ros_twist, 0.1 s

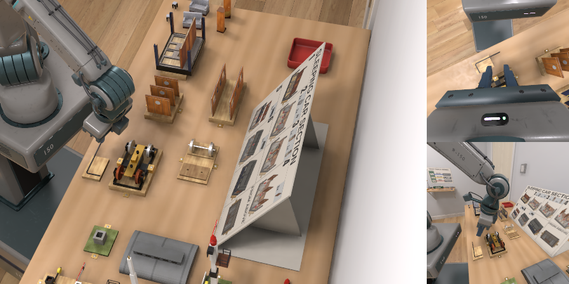R 374 -43 104, -35 12 -93, 4 99 11, 26. Camera 1103 -671 1190, -36 52 -77, 83 55 -1

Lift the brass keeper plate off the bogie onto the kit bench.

twist: {linear: {x: 0.050, y: 0.007, z: 0.045}, angular: {x: -0.41, y: -0.36, z: 1.38}}
gripper: {position: 0.026}
